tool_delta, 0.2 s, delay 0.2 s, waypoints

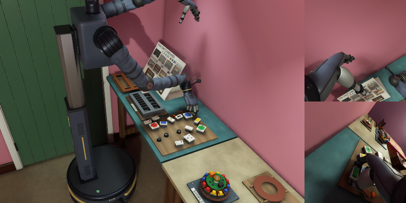R 290 1020 1361, 0 100 0, 42 0 -91, 36, tips 15 21 124, 24 72 125, 6 72 125, -10 40 64, -21 40 58. L 237 482 1551, 0 100 0, -91 0 -41, 96, tips 15 12 123, 21 -106 124, 4 -106 125, -13 -107 122, -28 -104 102. Base. Camera 1853, 2 57 82, 100 -3 0

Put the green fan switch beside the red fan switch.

R498498457500500498484t502526493i499487497m499487496r500500494l500501496 L500500500 B500500501
